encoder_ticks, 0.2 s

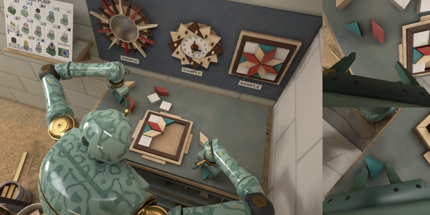R joints 111 44 -117 113 -113 82 -129, 452 -202 50, 0 0 -100, 13 99 0, 48. L joints 113 74 -97 123 133 -113 86, 402 336 155, 1 0 -100, 0 -100 0, 110. Torso joints 287. Base. Camera -41 -374 1136, 45 42 -79, 70 -72 1
3308,2546,716,3331,760,2982,583,48,3328,2892,941,3450,3556,766,3025,110,287,0,0,2048

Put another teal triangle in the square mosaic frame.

3308,2545,716,3330,761,2983,582,3,3328,2892,941,3450,3556,766,3025,110,287,0,0,2048
